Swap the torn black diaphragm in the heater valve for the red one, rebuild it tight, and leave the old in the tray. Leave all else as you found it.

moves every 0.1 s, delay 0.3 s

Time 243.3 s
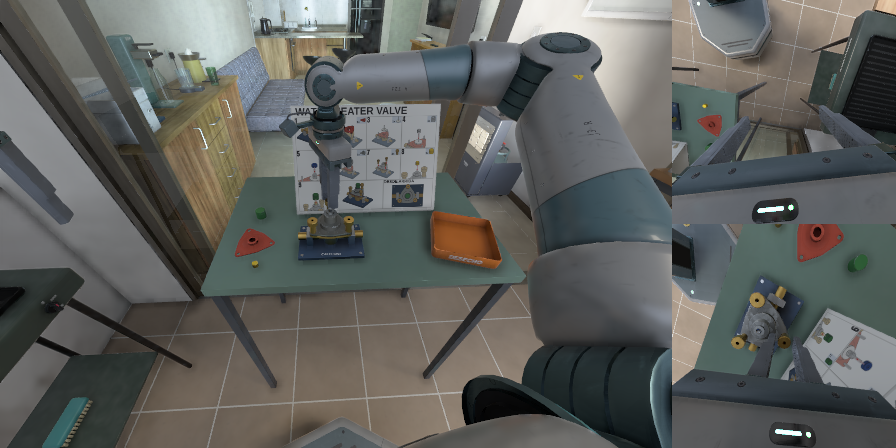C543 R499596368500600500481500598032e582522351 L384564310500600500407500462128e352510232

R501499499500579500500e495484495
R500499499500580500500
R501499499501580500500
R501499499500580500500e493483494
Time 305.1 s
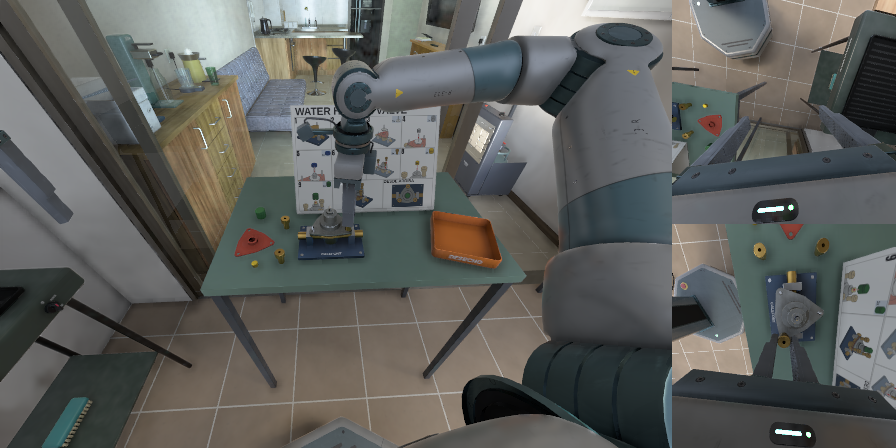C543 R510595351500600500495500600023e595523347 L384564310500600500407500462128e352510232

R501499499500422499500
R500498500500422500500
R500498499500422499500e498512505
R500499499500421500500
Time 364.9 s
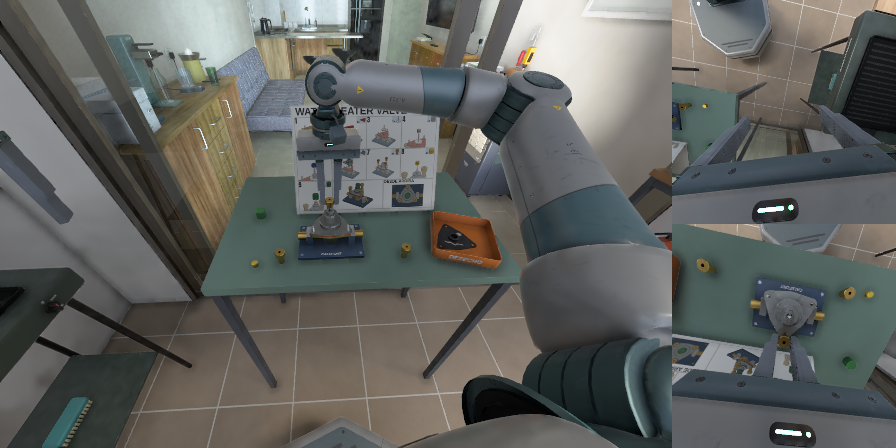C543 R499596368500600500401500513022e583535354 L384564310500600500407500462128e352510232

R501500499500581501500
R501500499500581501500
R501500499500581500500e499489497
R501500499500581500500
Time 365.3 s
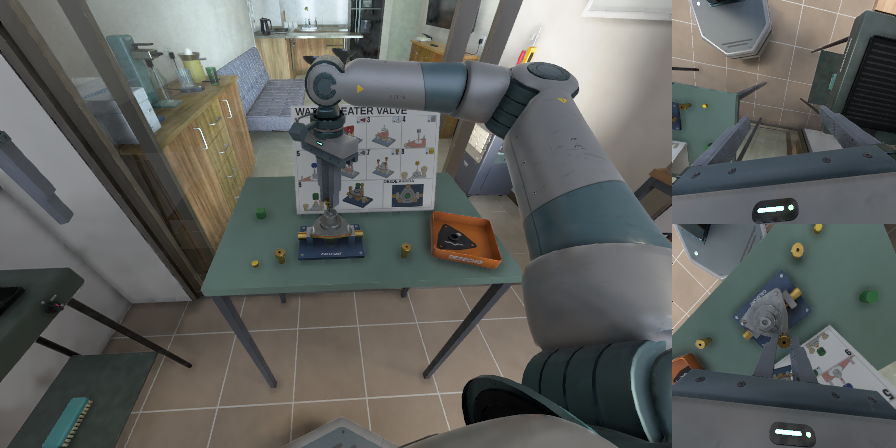C543 R499596368500600500446500584022e583532354 L384564310500600500407500462128e352510232

R501500499500581500500
R501500499500581500500e498488497
R501500499500581500500
R501500499500581500500
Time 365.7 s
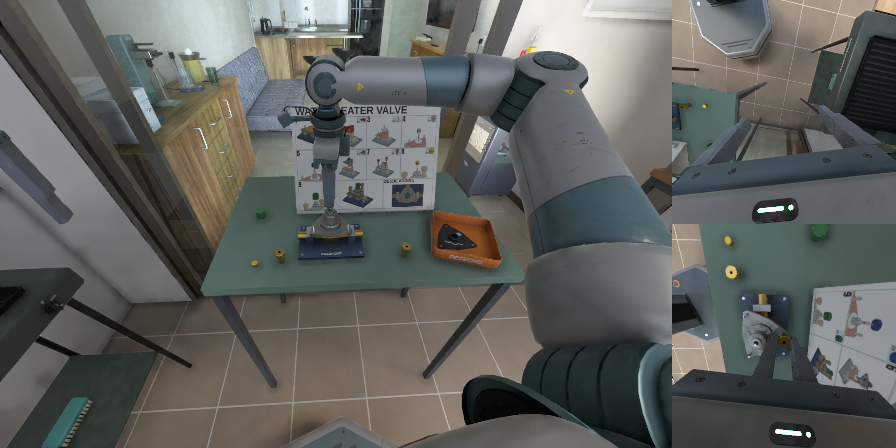C543 R499595368500600500530500596022e583528353 L384564310500600500407500462128e352510232

R501500499500582500500e497487497
R501500499500582500500
R501500499500581500500
R501500499500581500500e495486496
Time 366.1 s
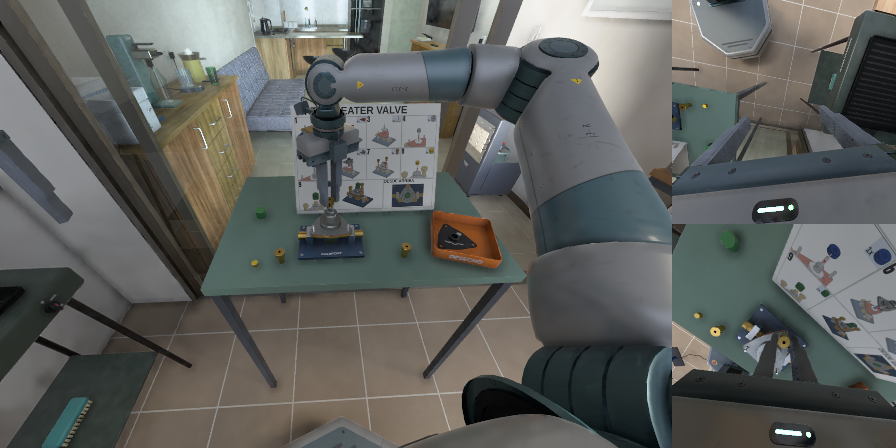C543 R499596368500600500592500539022e583524351 L384564310500600500407500462128e352510232

R501500499500581500500
R501500500500581500500
R501500500500577500500e495485495
R501500500500557500500
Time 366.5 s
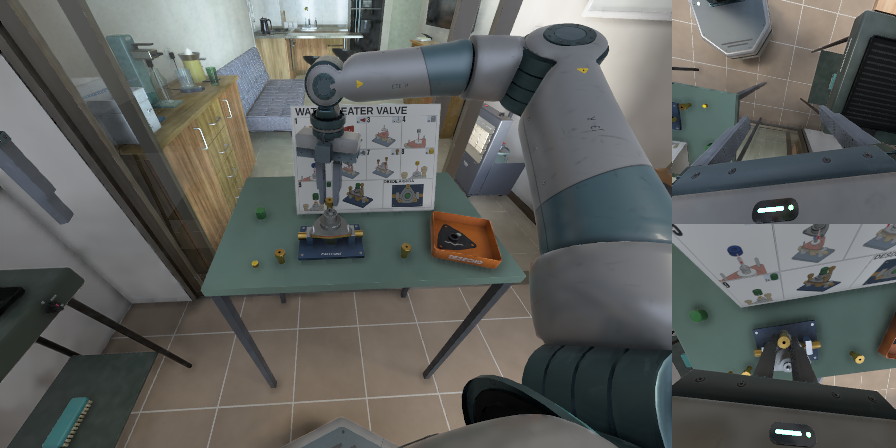C543 R499596368500600500589500455022e582520350 L384564310500600500407500462128e352510232

R501500499500534500500
hold
hold
hold
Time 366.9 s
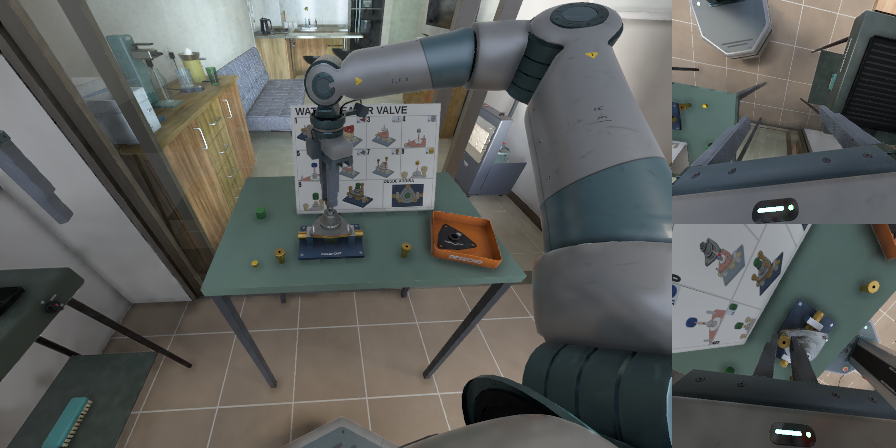C543 R499596368500600500534500406022e581515349 L384564310500600500407500462128e352510232

hold
R501499499500500500500
hold
hold
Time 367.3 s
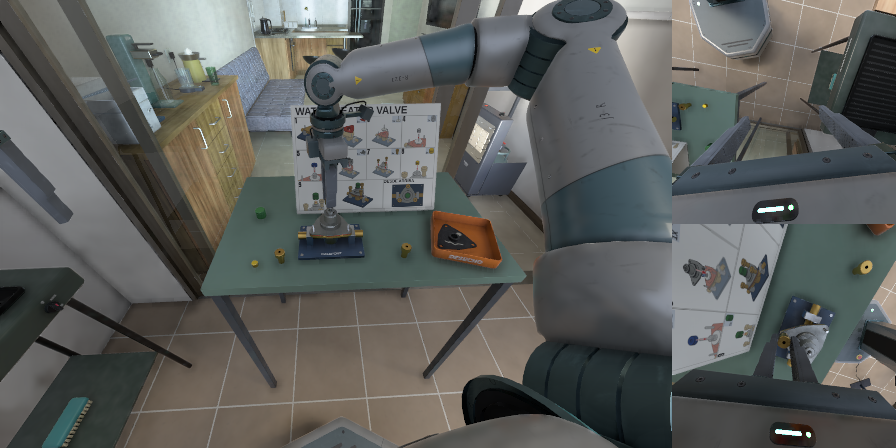C543 R499596368500600500526500403022e581515348 L384564310500600500407500462128e352510232

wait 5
R501499499500496500510
R501500499500475500500e501513505
R501500499500451500500
R501501500500433500500
R501500500500425500500
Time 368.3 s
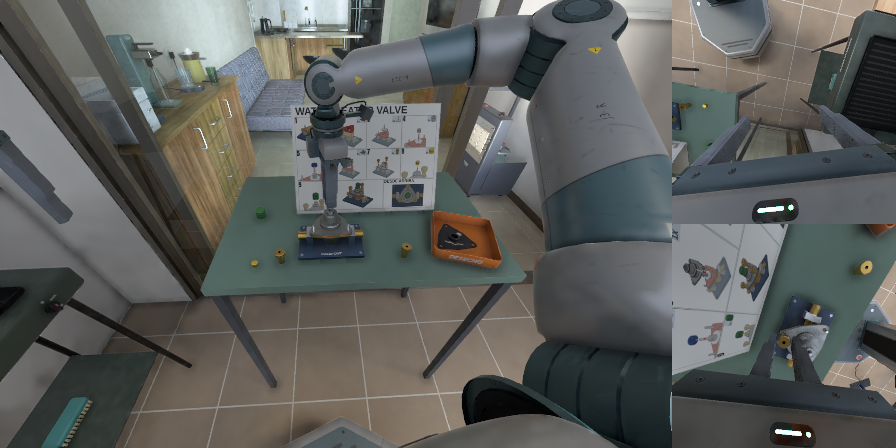C543 R499596368500600500531500405032e581515348 L384564310500600500407500462128e352510232

R500500500500422500500
R501499499500421500500e501515505
R501499499500421500500
R501499499500422500500
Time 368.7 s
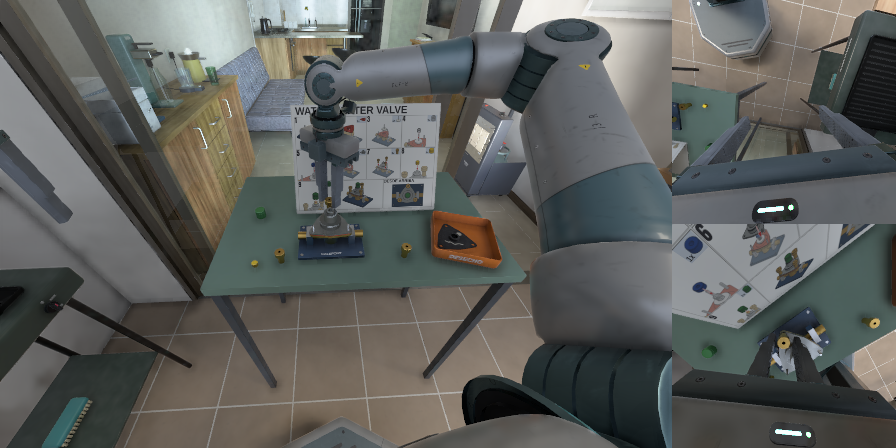C543 R499596368500600500587500451032e582522351 L384564310500600500407500462128e352510232

R501499499500422501500e500513504
R501499500500422501500
R501499499500421500500
R500499499501421500500
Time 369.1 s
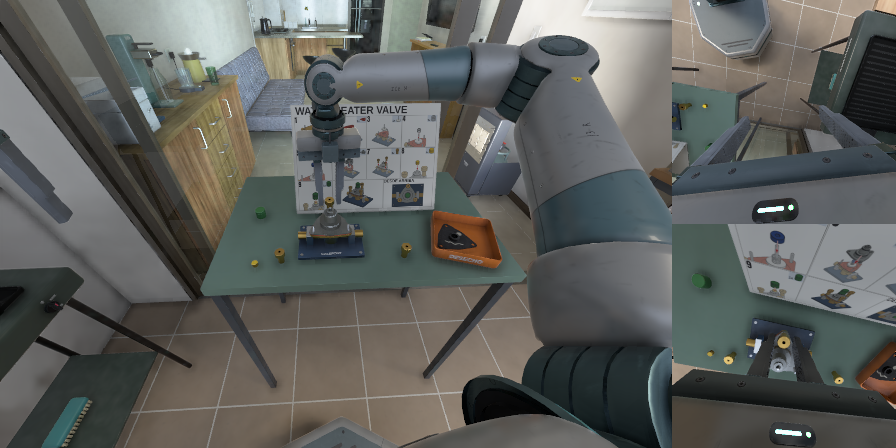C543 R499596368500600500594500533032e582526352 L384564310500600500407500462128e352510232

R500499499501421500500e498511504
R500500499500422500500
R501499499500422500500
R501500499500422500500
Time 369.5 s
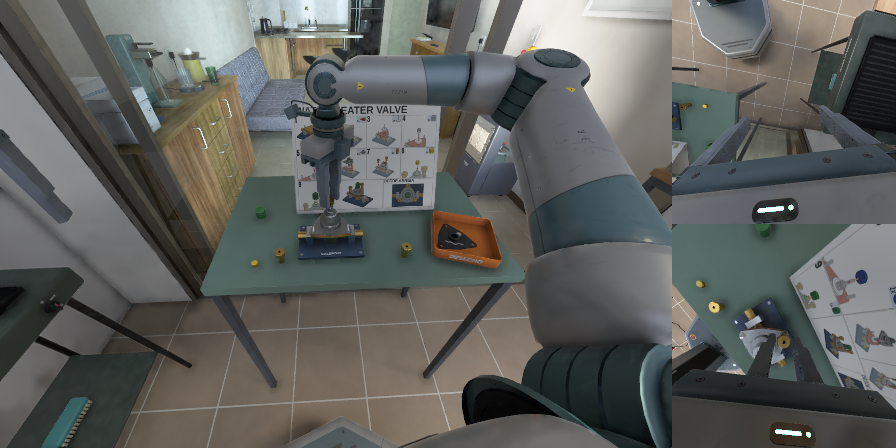C543 R499596368500600500538500592032e583530353 L384564310500600500407500462128e352510232

R501499500500421500500e497511503
R501499499500421500500
R501499499500421500500
R500499499500422500500e499508502
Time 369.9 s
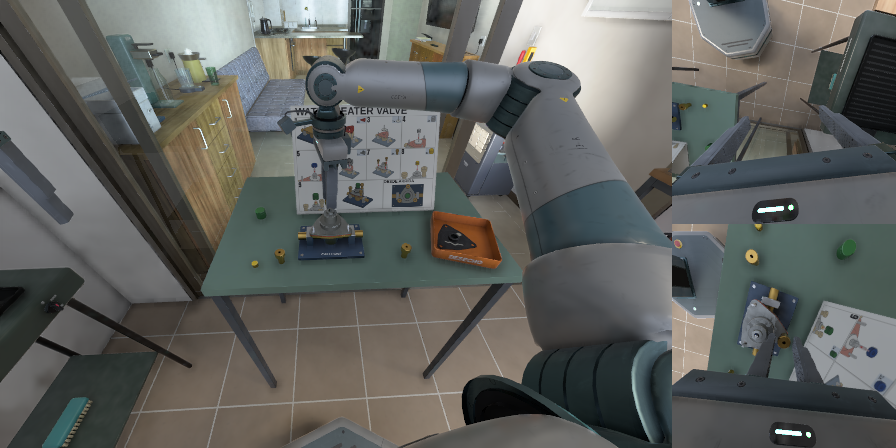C543 R499596368500600500457500590032e583534354 L384564310500600500407500462128e352510232

R501499499500422500500
R501499499500422500500
R501499499501421500500
R501499499501421500500e498508502
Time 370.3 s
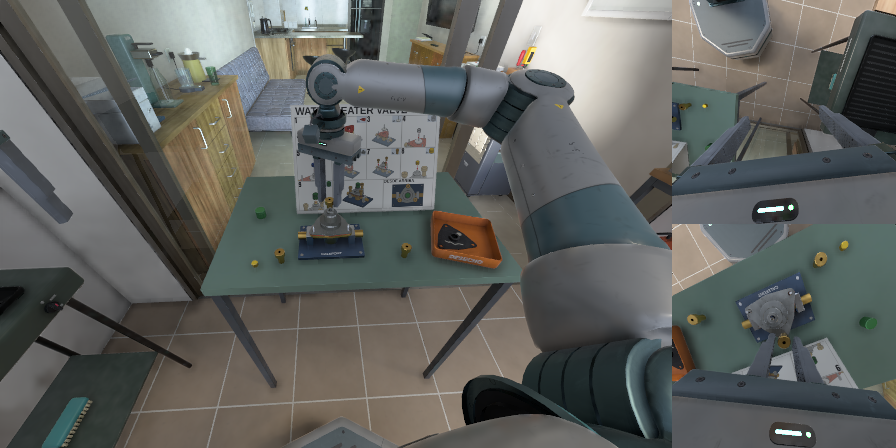C543 R499596368500600500404500528032e583536354 L384564310500600500407500462128e352510232

R501499499501426500500
R500499499500464500500e497486498
R500499499500510500468e498478496
R500499500500550500500
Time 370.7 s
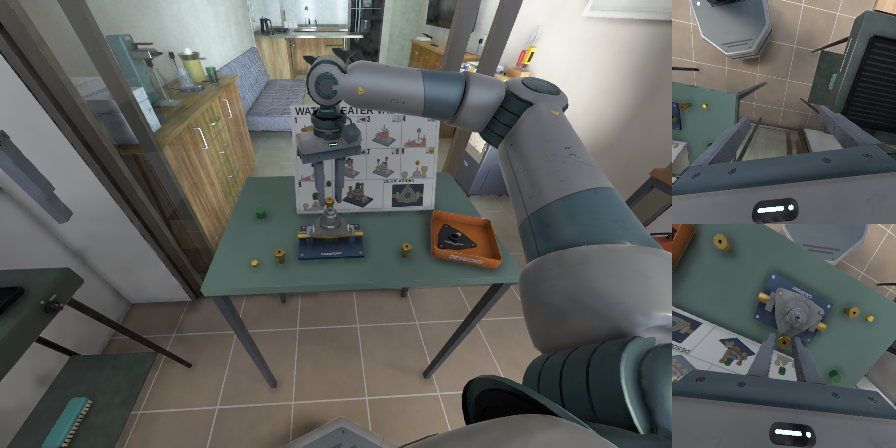C543 R499596368499600500415500447032e583539355 L384564310500600500407500462128e352510232

R501499499500570500500e499482496
R501499500500577500500
R501499499500579500500
R501499499500579500500e498490498
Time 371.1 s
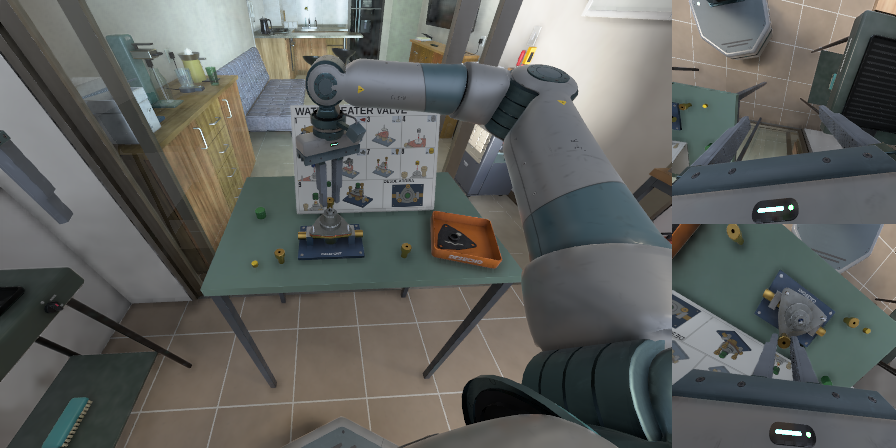C543 R499596368500600500404500470023e583533354 L384564310500600500407500462128e352510232

R501499499500580500500
R501499499500580500500e497487497
R501499499500580500500
R501499499500580500500
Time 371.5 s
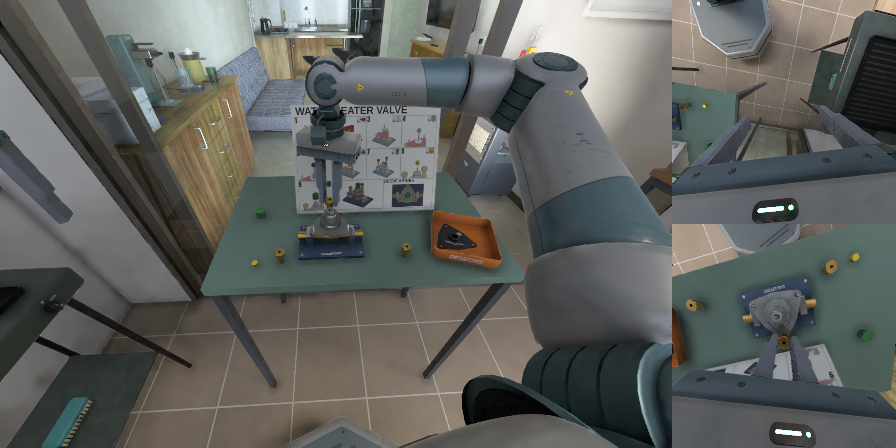C543 R499596368500600500414500552023e583529353 L384564310500600500407500462128e352510232

R501499499500580500500e497487497
R501499499500580501500
R501499499500580501500
R501499499500580501500e497487496
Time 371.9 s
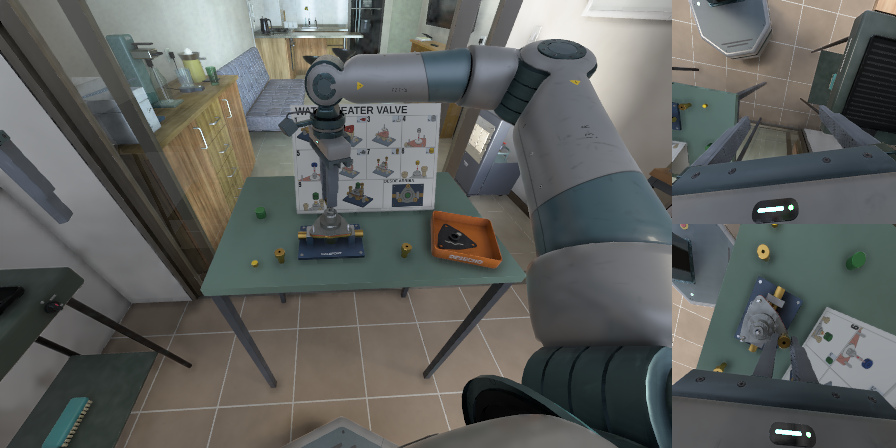C543 R499596368500600500483500599023e583525352 L384564310500600500407500462128e352510232

R501499499500580501500
R501499499500580500500e496484495
R501499499500580500500
R501499499500580501500e495483494
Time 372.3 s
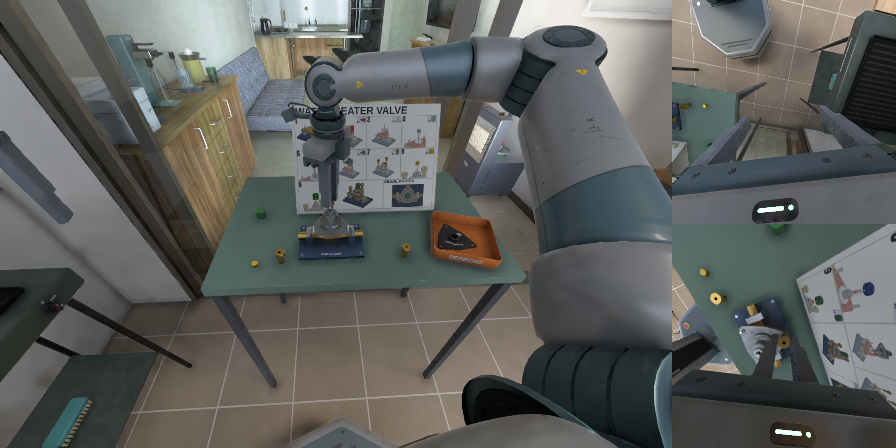C543 R499596368500600500564500577023e582521350 L384564310500600500407500462128e352510232

R501499499500580501500
R501499499500579501500
R501499499500580501500e494483494
R501499499500580501500
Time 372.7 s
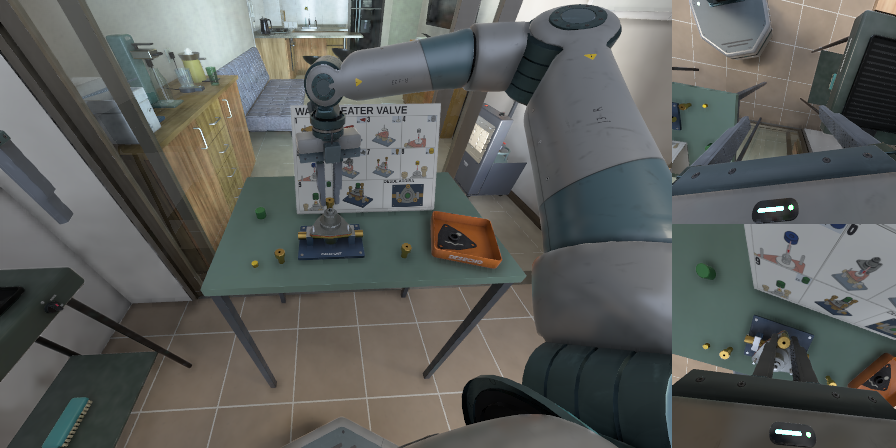C543 R499596368500600500600500502023e581515348 L384564310500600500407500462128e352510232

R501499499500581501500
R501499499500580501500e491481492
R501499499500563500500
R501499499500539500500
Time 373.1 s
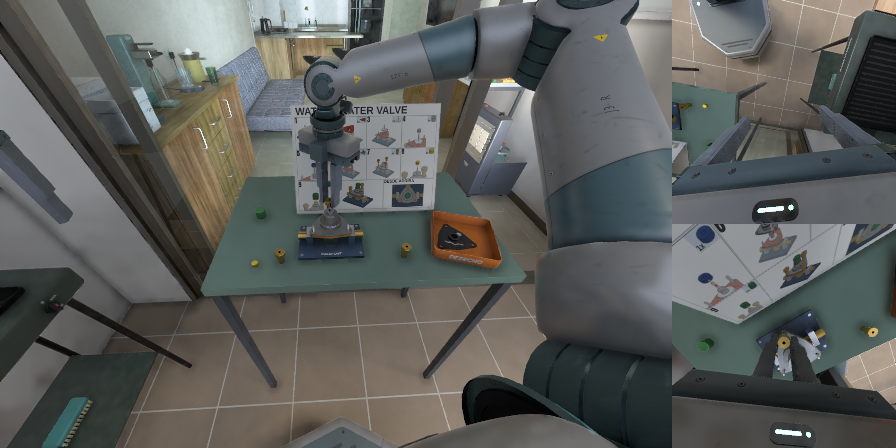C543 R499596368500600500567500426023e579510346 L384564310500600500407500462128e352510232

hold
hold
hold
hold
